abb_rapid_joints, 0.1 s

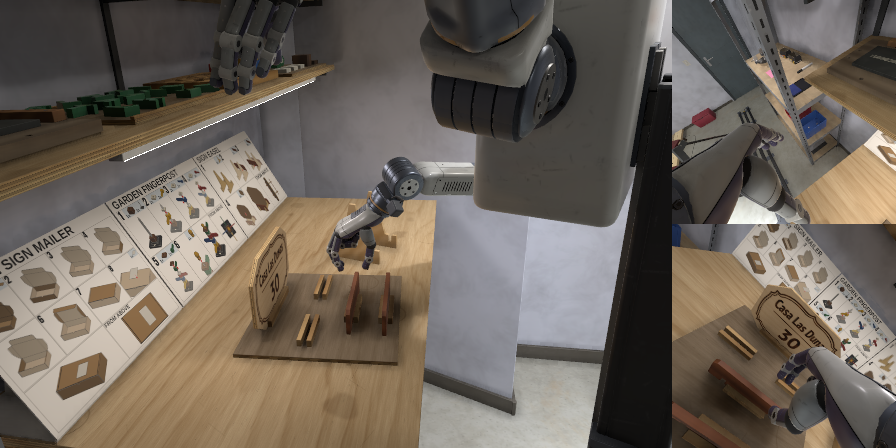R joints 17 36 -47 116 19 -64 25, 459 -104 1000, 5 -3 -100, 86 50 3, 39, tips 15 20 125, 24 74 126, 6 74 125, -10 40 66, -21 39 60. L joints 9 137 31 134 -57 102 -23, 313 310 1455, 29 -6 -96, 21 -97 12, 96, tips 15 12 123, 21 -106 124, 4 -106 125, -13 -107 122, -28 -104 102. Torso joints 929. Base. Camera -92 738 1488, 54 -76 -36, -83 -56 -5
T_ROB_R: MoveAbsJ [17.1,35.8,-47.5,116.0,18.7,-64.2,25.1], vmax, fine, tool0;
T_ROB_R: g_MoveTo 39.2;
T_ROB_R: Set_thumb [14.6,19.8,124.6];
T_ROB_R: Set_index [23.7,73.9,125.6];
T_ROB_R: Set_middle [6.4,74.1,125.1];
T_ROB_R: Set_ring [-9.6,40.1,65.8];
T_ROB_R: Set_little [-21.3,39.0,59.8];
T_ROB_L: MoveAbsJ [8.7,136.5,31.2,134.2,-56.7,101.9,-23.1], vmax, fine, tool0;
T_ROB_L: g_MoveTo 96.0;
T_ROB_L: Set_thumb [15.1,12.0,123.1];
T_ROB_L: Set_index [21.1,-105.6,124.2];
T_ROB_L: Set_middle [4.0,-106.2,125.3];
T_ROB_L: Set_ring [-12.5,-106.9,121.5];
T_ROB_L: Set_little [-28.1,-104.4,102.2];
Set_torso [928.9];
Set_base [0.0,0.0,0.0];

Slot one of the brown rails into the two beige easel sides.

T_ROB_R: MoveAbsJ [15.6,30.8,-48.3,113.8,14.5,-66.9,29.6], vmax, fine, tool0;
T_ROB_R: g_MoveTo 39.3;
T_ROB_R: Set_thumb [14.8,19.6,124.6];
T_ROB_R: Set_middle [6.4,74.5,125.4];
T_ROB_R: Set_ring [-9.6,40.1,65.9];
T_ROB_R: Set_little [-21.0,39.1,59.2];
T_ROB_L: MoveAbsJ [8.6,136.6,31.4,134.2,-56.6,101.8,-23.0], vmax, fine, tool0;
T_ROB_L: Set_thumb [15.0,12.0,123.1];
Set_base [-0.1,0.2,0.0];
